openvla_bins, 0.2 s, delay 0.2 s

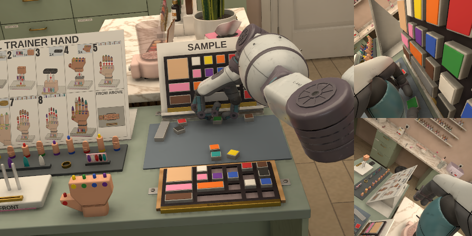R 56 -494 1326, 10 89 45, -99 10 2, 119, tips 21 -14 152, 30 130 154, 6 130 155. L 111 7 1423, 10 89 45, 99 -3 -15, 13, tips 24 -35 133, 26 -82 135, 9 -54 92. Camera 628, -10 -89 -45

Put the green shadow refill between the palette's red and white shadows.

128 128 128 128 128 128 255 128 128 128 128 128 128 128 128 128 128 128 128 128 128 128 13 128 127 128 128 130 128 128 128 128
